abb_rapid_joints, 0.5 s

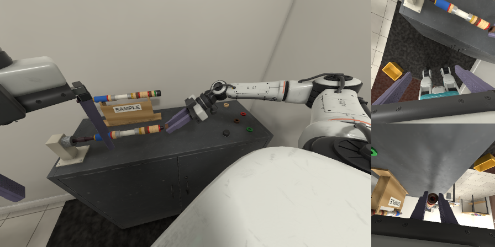R joints 82 88 -95 106 -43 43 112, 476 -295 83, 42 70 -58, -86 52 0, 30. L joints 120 14 -87 93 -60 98 -98, 372 4 249, 0 0 -100, 0 -100 0, 128. Torso joints 382. Head -44 40. Camera 131 -59 456, 54 -53 -65, -70 -72 0
T_ROB_R: MoveAbsJ [82.2,87.6,-94.8,105.9,-43.2,43.0,112.2], vmax, fine, tool0;
T_ROB_R: g_MoveTo 29.8;
T_ROB_L: MoveAbsJ [120.2,13.6,-87.2,92.7,-60.0,97.8,-97.9], vmax, fine, tool0;
T_ROB_L: g_MoveTo 128.0;
Set_torso [381.5];
Set_head [-44.3,40.5];

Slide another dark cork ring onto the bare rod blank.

T_ROB_R: MoveAbsJ [82.3,83.7,-94.4,106.0,-46.4,40.4,117.0], vmax, fine, tool0;
T_ROB_R: g_MoveTo 0.5;
T_ROB_L: MoveAbsJ [120.1,13.6,-87.2,92.7,-60.0,97.8,-98.0], vmax, fine, tool0;
Set_head [-44.2,40.4];
